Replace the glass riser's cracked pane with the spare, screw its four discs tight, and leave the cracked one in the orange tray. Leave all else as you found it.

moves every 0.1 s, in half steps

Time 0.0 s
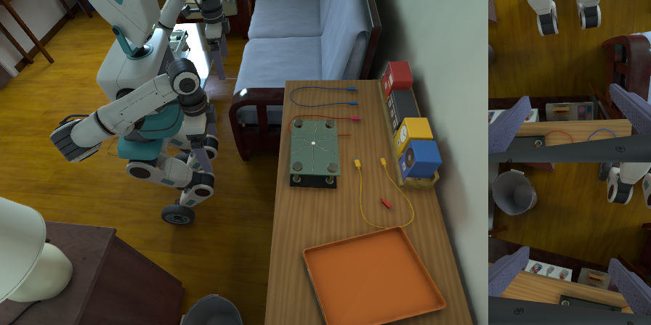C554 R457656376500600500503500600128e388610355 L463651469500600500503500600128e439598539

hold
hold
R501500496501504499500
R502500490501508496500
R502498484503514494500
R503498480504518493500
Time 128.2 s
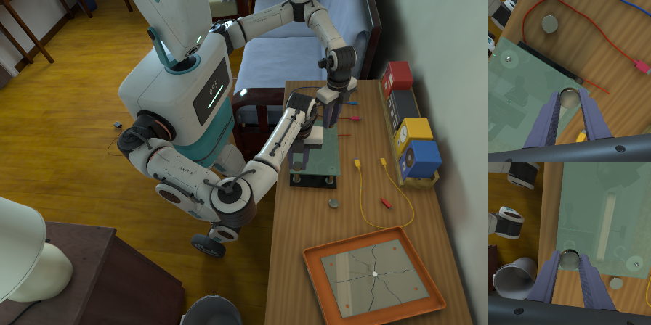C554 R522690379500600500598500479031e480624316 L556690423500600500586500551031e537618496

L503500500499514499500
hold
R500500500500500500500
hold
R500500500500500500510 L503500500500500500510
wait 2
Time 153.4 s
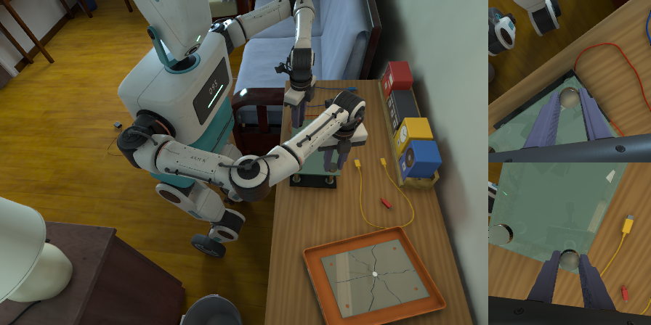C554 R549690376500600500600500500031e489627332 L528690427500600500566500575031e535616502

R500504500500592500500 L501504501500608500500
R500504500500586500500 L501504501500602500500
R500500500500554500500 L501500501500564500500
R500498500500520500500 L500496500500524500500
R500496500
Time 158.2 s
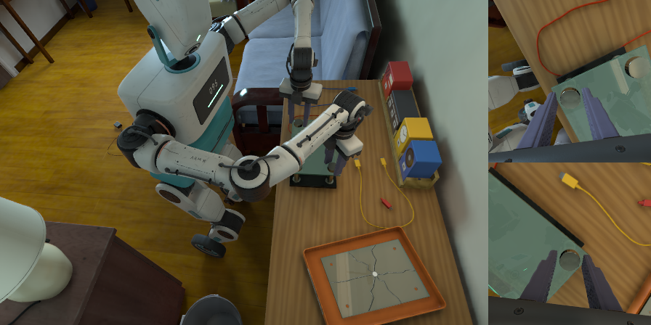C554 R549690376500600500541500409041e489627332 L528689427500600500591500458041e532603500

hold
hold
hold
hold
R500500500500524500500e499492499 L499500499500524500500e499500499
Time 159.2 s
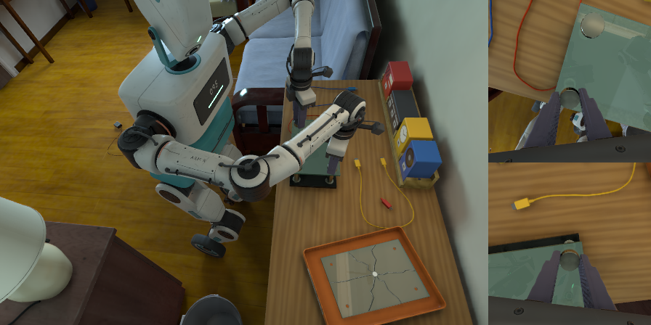C554 R549690376499600500459500409031e489627332 L528689427500600500530500404031e533606500

R500500500500608500500 L497502503500610500500
R500500500500610500500e499498496 L497502503500608500500e500506503
R500500500500610500500 L497502503500608500500
R500500500500608500500 L497502503501610501500
R500500500500608500500 L497502503501610501500
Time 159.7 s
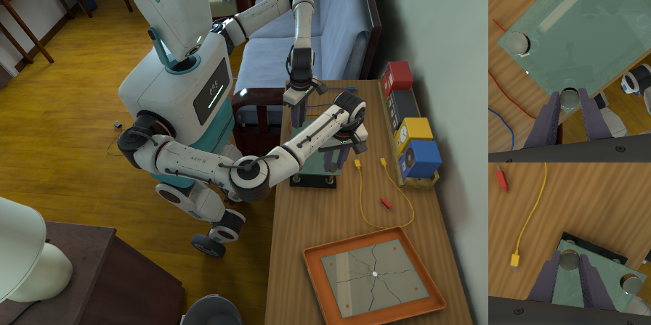C554 R549690376500600501400500498031e489627331 L528689427500600500427500432031e533609501

R500500500499608499500e497496497 L499502504503610500500
R500500500499608499500 L499502504501610499500e500504503
R500500500500610500500 L499502504501608499500
R500500500499610499500 L500502506503608500500
R500500500499608499500 L500502506501610499500
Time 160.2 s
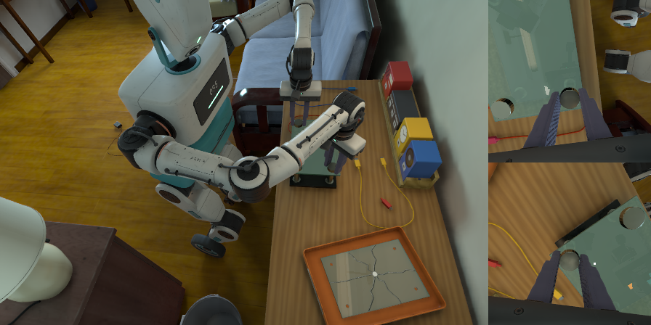C554 R549690376500600501446500584031e489627331 L528689427500600499403500526031e534611502

R500500500500608500500e500498500 L500502506501610499500
R500500500500608500500 L501502504501608499500
R500500500499608499500 L501502504501608499500e501506499
R500500500500610500500 L501502504500610497500
R500500500500610500500e501496501 L501502504500610497500e500506503
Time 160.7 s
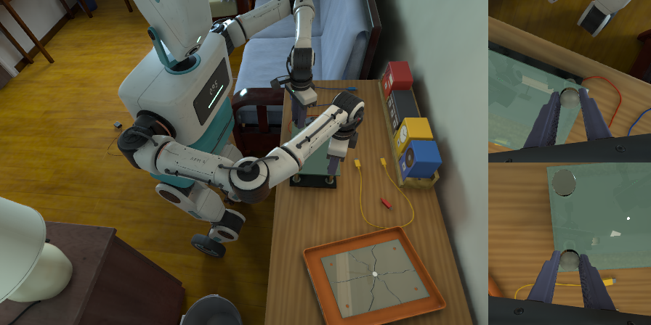C554 R549690376501600500543500590031e489628331 L528690427499600500471500596031e534614502

R500500500500608500500 L503502503500608497500
R500500500500608500500 L503502503500608497500
R500500500500610500500e501498501 L503502503500608497500e500504503
R500500500500610500500 L503502503499608499500
R500500500500608500500 L503502500500608500500
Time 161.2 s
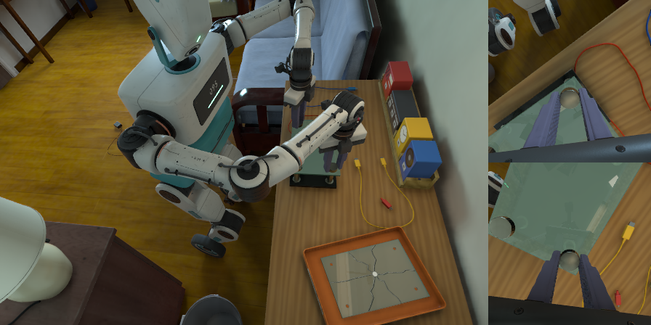C554 R549690376500600500600500510031e489627331 L528690427500600500566500575031e534615502

R500500500500608500500 L503502500500608500500
R500500500500608500500e500496500 L503502500500608500500e500504500
R500500500500584500500 L500502500500584500500
R500500500500542500500 L500502500500540500500
L500502500500510500500
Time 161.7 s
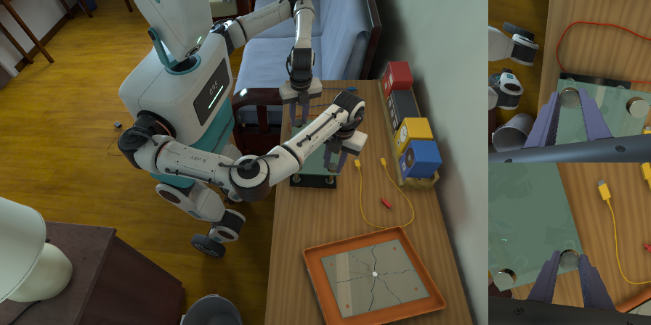C554 R549690376500600499583500444031e489627332 L528690427500600500599500516031e535617502

hold
hold
R500500500500500500510 L500502500500500500510
hold
hold
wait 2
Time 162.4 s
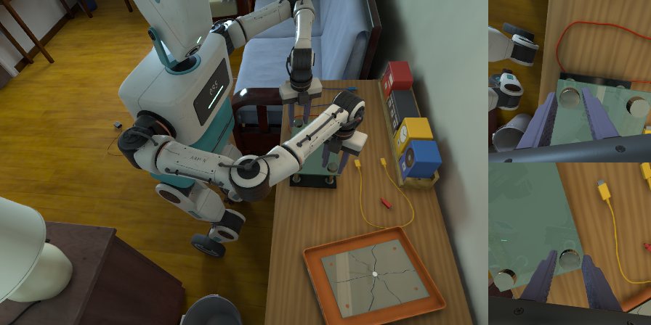C554 R549690376500600499583500444041e489627332 L528690427500600500599500515041e535617502

hold
R500500500500474500500 L500500500500476500500
R500500500500432500500 L500500500500432500500
R500500500500402500500 L500500500500402500500e499490501
R500500500500392500500 L500500500500394500500
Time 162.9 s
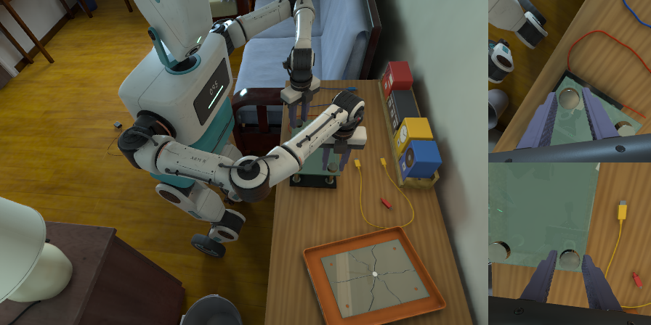C554 R549690376500600499600500495041e489627331 L528690427500600500577500564041e534616502

R500500500500392500500e499494499 L500500500500392500500
R500502500500392500500 L501500499500392500500e499490499
R500500500499392501500 L501498499500392500500
R500500500499390501500 L500498500499392499500
R500502500500390500500 L500502500500392500500
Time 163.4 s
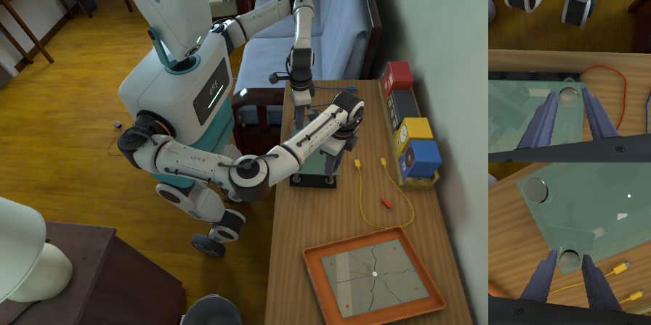C554 R550690376500600500556500583041e489627331 L528690427500600500487500599041e534614502

R500498500500392500500 L500500500500392500500
R499500499500392500500 L500500500500392500500e499490499
R500500500500392500500 L500500500499392499500
R500500500500392500500 L500500500500392500500
R500500500499392501500e500496503 L500500500499392501500e497490500
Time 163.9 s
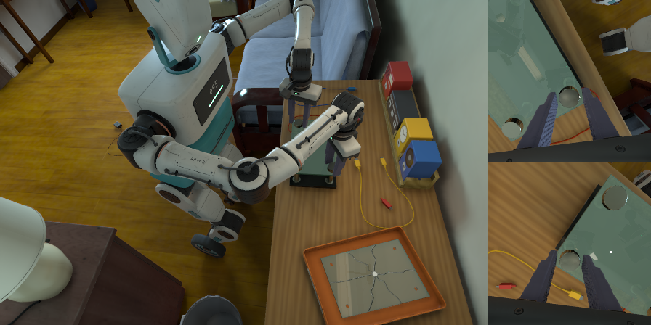C554 R549690376500600501460500591041e489628331 L528690427500600500409500541041e534613501

R500500500500390500500 L500500500500392500500
R501500501500390500500 L500500500500392500500
R500500500500392500500 L500500500500392500500
R500500500500392500500e500494500 L500500500500392500500e497488500
R500500500499392499500 L500500500500392500500
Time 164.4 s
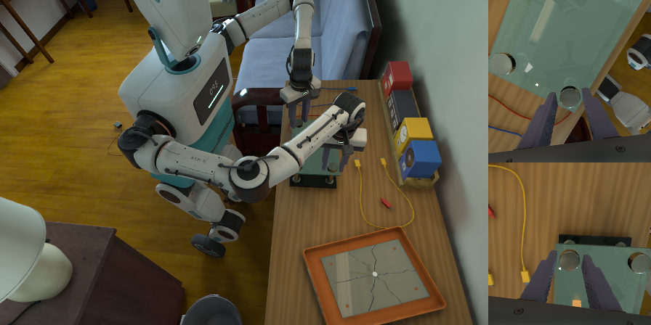C554 R549690376500600501401500513041e489627331 L528690427500600500417500444041e534610501

R500500500499392499500 L500500500499392499500
R500500500500390500500 L500500500499392499500e497488500
R500500500500390500500 L500500500500392500500
R500500500500392500500 L500500500500392500500
R500500500500392500500e501496501 L500500500500392500500e497488497
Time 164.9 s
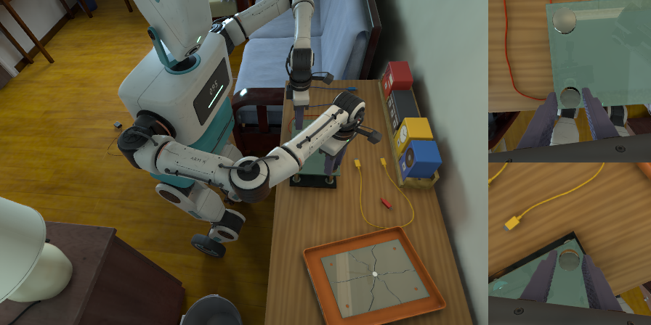C554 R549690376500600500437500422041e489628331 L528690427500600500504500400041e533608501

R500500500500392500500 L500500500500392500500
R500500500500392500500 L500498500500392500500
R500500500500390500500 L500500500500392500500
R500500500500390500500e500496500 L500500500500392500500e497486497
R500500500500416500500 L500500500500416500500
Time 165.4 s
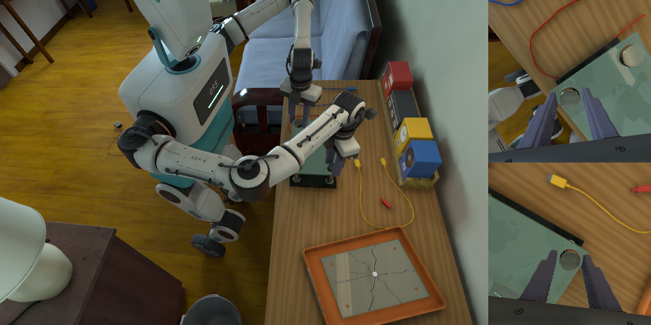C554 R549690376500600500532500405041e489627331 L528690427500600500586500449041e532605500

R500500500500460500500 L500500500500460500500
L500500500500490500500
hold
hold
R500500500500500500460 L500500500500500500460
hold
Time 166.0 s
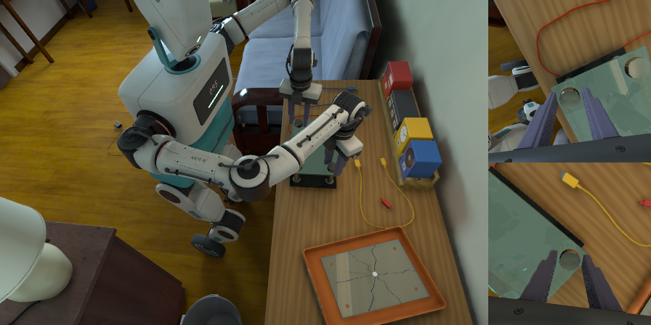C554 R549690376500600500541500409039e489627331 L528690427500600500591500458040e532604500

hold
hold
hold
hold
R500500500500524500500 L500500500500526500500
R500500500500568500500 L500500500500568500500
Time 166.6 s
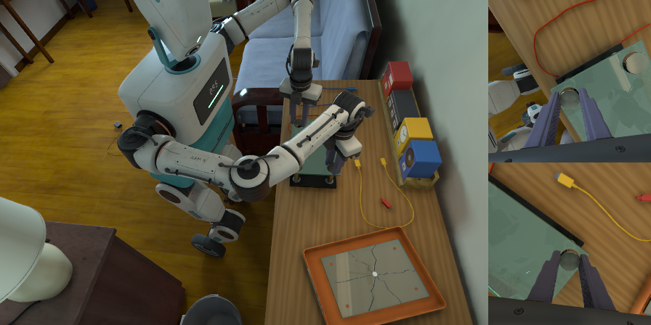C554 R549690376500600500528500404031e489627331 L528690427500600500584500446031e532604500

R500500500500598500500e499498499 L499500501500598500500e501508501
R500500500500608500500 L499500501500606500500
R500500500500610500500 L499500501500608500500
R500500500500608500500e499498499 L499500501500608500500e501510504
R500500500500608500500 L499500501500608500500
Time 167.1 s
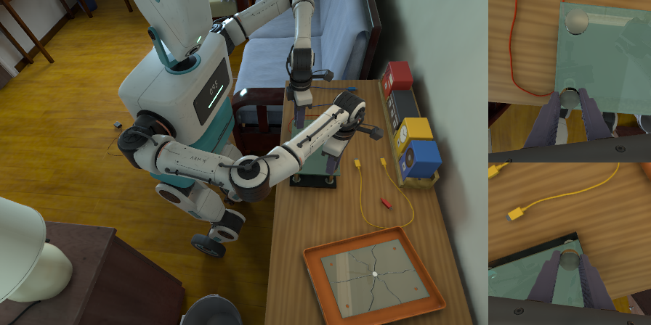C554 R549690376499600500434500425031e489627331 L528690427500600500500500400031e533607501

R500500500500610500500 L497500503500608500500
R500500500500610500500 L497500503501608499500
R500500500500608500500e499496496 L497500503501608499500e500502503
R500500500500608500500 L499500504503608500500
R500500500500608500500 L499500504503610500500
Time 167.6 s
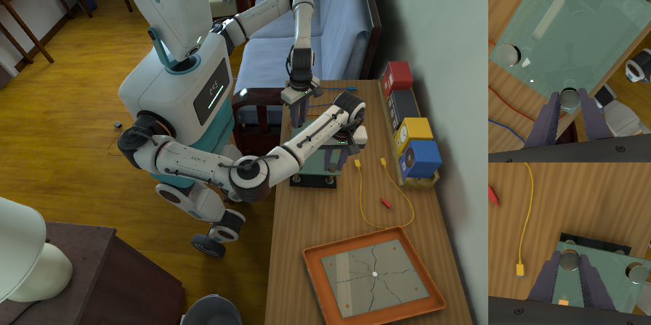C554 R549690376500600501400500507031e489627331 L528690427500600499421500439031e533610501

R499500499500608500500 L499500504503610500500
R499500499500610500500e499498499 L499500504503608500500e503506497
R499500499500610500500 L500502506501608499500
R499500499500608500500 L500502506501608499500
R499500499500608500500e500498500 L501502504503608497500e501502499
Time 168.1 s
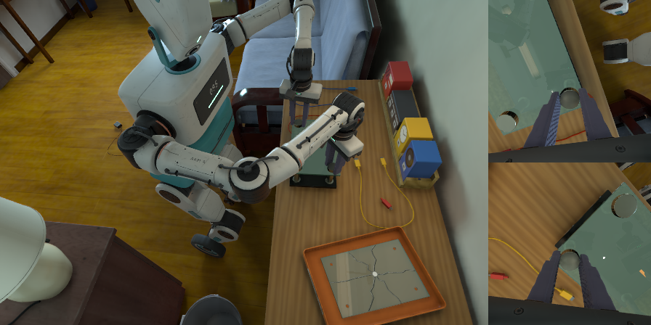C554 R550690376501600501454500589031e489627331 L528690427499600499407500536031e534613502

R499500499499610501500 L501502504503608497500
R499500499499610501500 L501502504500608497500
R499500499500608500500 L501502504500608497500
R499500499500608500500e500496500 L501502504500608497500e500504503
R499500499500610500500 L503502503499608499500
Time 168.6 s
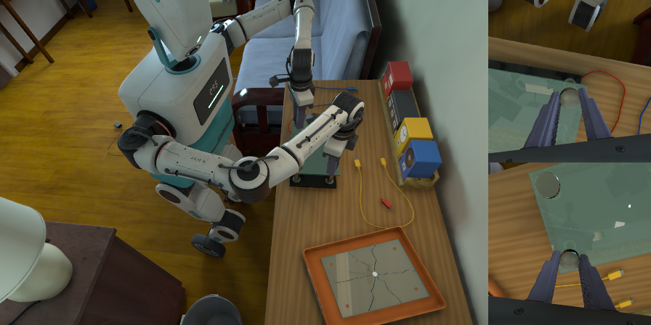C554 R550690376501600500560500580031e489627331 L528690427499600500492500600031e534614501

R500500500500610500500 L503502503499608499500
R500500500500608500500e501498501 L503502503499608499500e500512506
R500500500500608500500 L501502501499608499500
R500500500500610500500 L501502501500608500500e500502503
R500500500500610500500 L501502501500608500500
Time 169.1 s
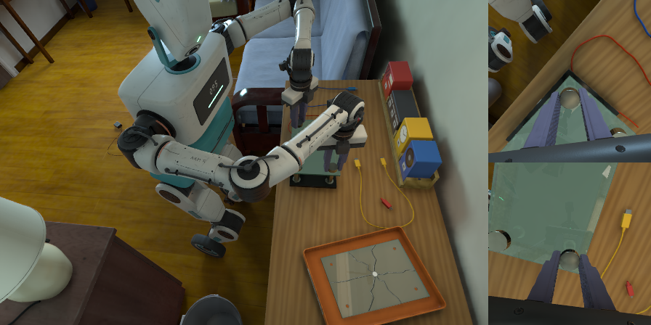C554 R549690376500600499599500490031e489627331 L528690427500600500580500559031e535616502

R500500500500608500500e500498500 L501502501500608500500e500506503
R500500500500584500500 L500502500500584500500
R500500500500542500500 L500502500500540500500
L500502500500510500500
hold
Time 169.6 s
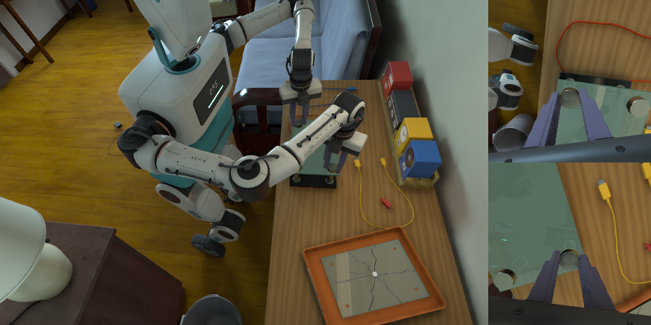C554 R549690376500600499583500444031e489627332 L528690427500600500599500515031e535617502

hold
R500500500500500500510 L500502500500500500510
hold
hold
hold
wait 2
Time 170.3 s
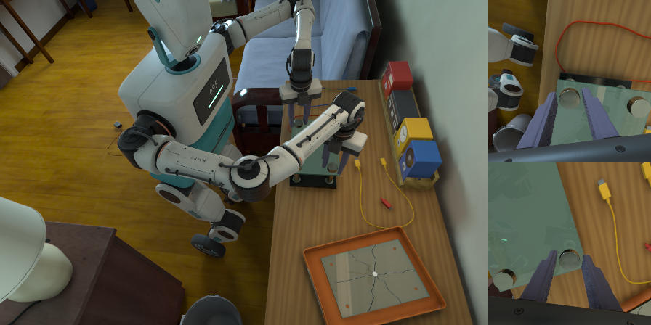C554 R549690376500600499583500444041e489627332 L528690427500600500599500515041e535617502

R500500500500474500500 L500498500500478500500
R500500500500432500500 L500498500500442500500
R500500500500402500500 L501500499500418500500
R500500500500392500500e499496499 L500500500500412500500e499490499
R500500500500390500500 L500500500500412500500
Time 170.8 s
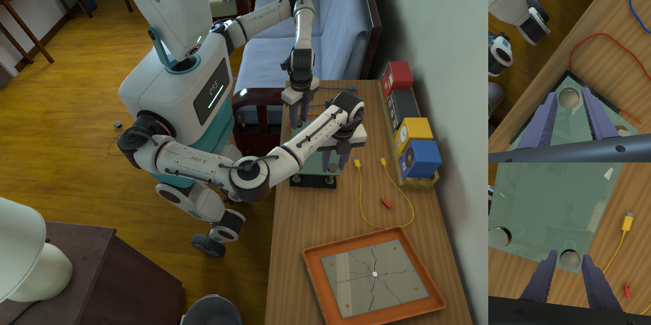C554 R549690376500600499599500515041e489627331 L528690427500600500572500569041e535616502

R500500500500390500500 L500500500500410500500
R500502500499392501500 L500500500500410500500
R500500500499392501500e501496501 L500500500500410500500e499492501
R500500503501390501500 L500500500500410500500
R500500500500390500500 L500500500499410499500
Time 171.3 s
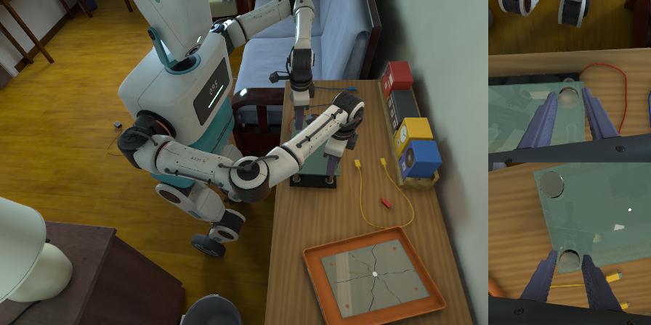C554 R549690376500600500547500588041e489627331 L528690427500600500504500600041e534615502

R500500500500392500500e499496499 L500500500499412499500e497490503
R500500500500392500500 L500500500499412501500
R500500500500392500500 L500500500499410501500
R500500500500390500500 L500500500500410500500
R500500500500390500500e500498500 L500500500500410500500
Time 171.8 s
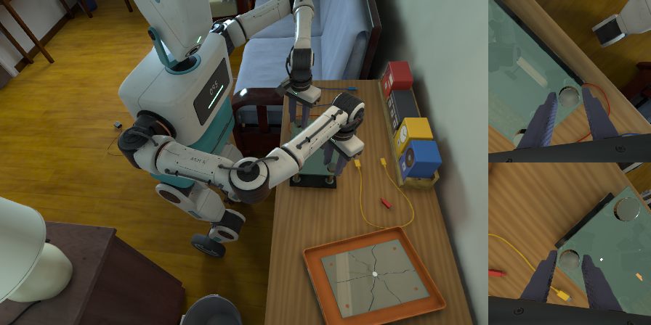C554 R549690376500600501441500580041e489628331 L528690427500600500423500563041e534613502

R500500500500392500500 L500500500500410500500
R500500500499392499500 L500500500500410500500e499490499
R500500500499390499500 L500500500500410500500
R501500499500390500500e501498501 L500500500500410500500
R500500500500392500500 L500500500500412500500
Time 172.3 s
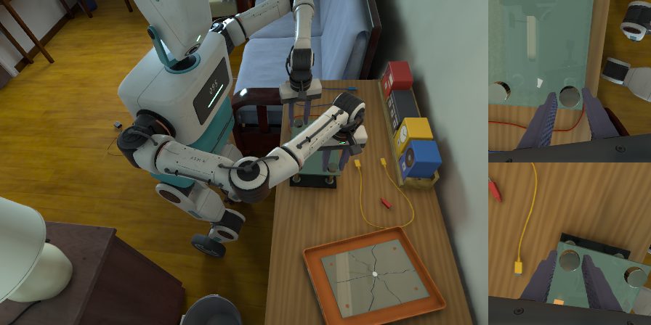C554 R549690376500600501400500501041e489627331 L528690427500600500400500492041e534611501

R499500501500416500500 L500500500500432500500
R500500500500458500500 L500502500500466500500
L500500500
R500500500
hold
R500500500500502500460 L500500500500500500460
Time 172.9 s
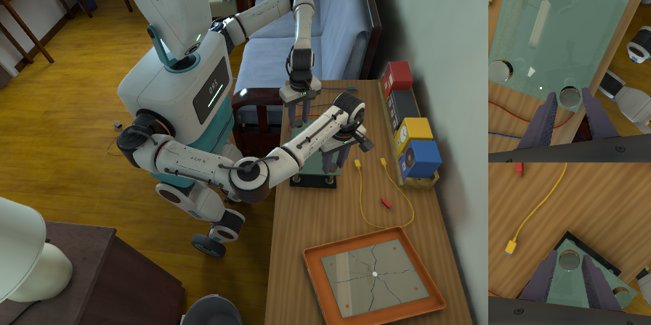C554 R549690376500600501407500463041e489628331 L528690427500600500408500462041e534611501

hold
hold
hold
hold
hold
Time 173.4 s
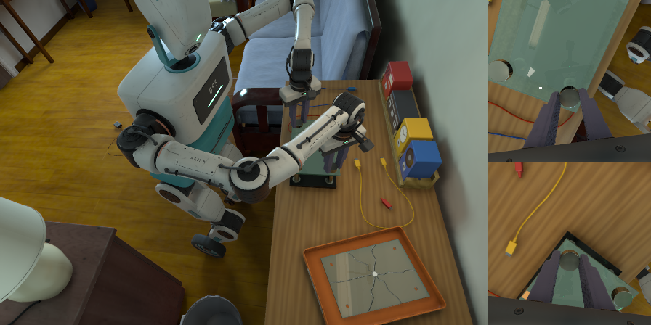C554 R549690376500600501407500464030e489628331 L528690427500600500408500461031e534611501

R500500500500520500500 L500500500500516500500
R500500500500560500500 L500500500500544500500
R500500500500588500500 L500500500500564500500
R500500500500596500500 L500500500500570500500
R500500500500596500500e500496500 L500500500500570500500e501506501
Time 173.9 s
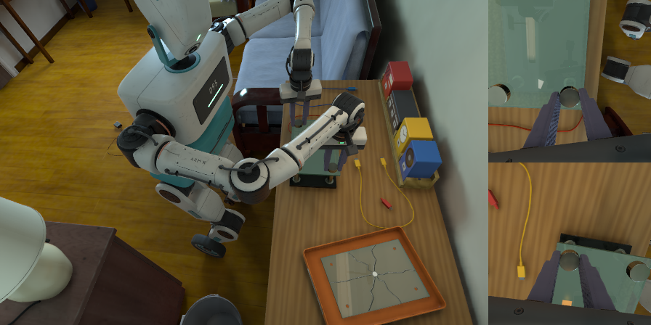C554 R549690376500600501402500520030e489629331 L528690427500600500400500502031e534612501

R500500500500596500500 L500500500500570500500
R500500500500596500500 L500500500500570500500e500502500
R500500500500596500500 L500500500500570500500
R500500500500598500500 L500500500500570500500
R500500500500598500500e501498501 L499500501500570500500
